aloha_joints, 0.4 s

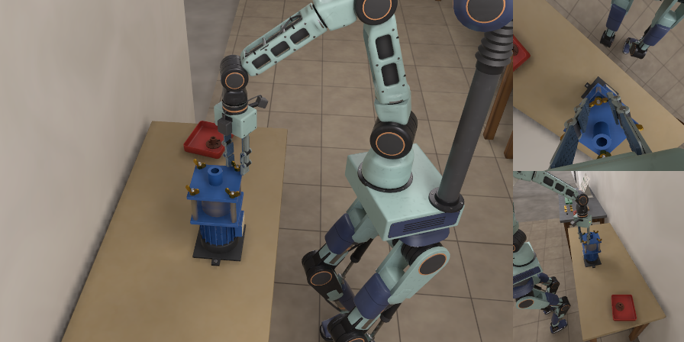R joints 36 11 24 114 -6 56 136, 424 -103 269, 0 0 -100, -57 82 0, 40. Torso joints 357. Base. Camera 649 969 1212, -19 -72 -66, -97 25 0
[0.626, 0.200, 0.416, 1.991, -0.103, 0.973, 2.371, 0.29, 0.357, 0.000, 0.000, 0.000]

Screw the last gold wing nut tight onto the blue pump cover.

[0.555, 0.197, 0.336, 1.982, -0.081, 0.981, 2.863, 0.38, 0.358, 0.000, 0.000, 0.000]
